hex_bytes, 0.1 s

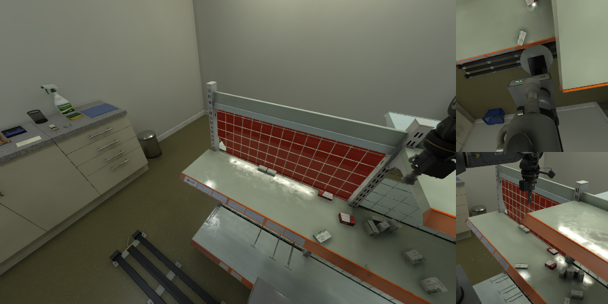R 438 293 246, 0 100 0, 85 0 -52, 40. Base. Camera 678, 0 63 77, 100 0 0

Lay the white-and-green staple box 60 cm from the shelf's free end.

800800800800800800000800982803
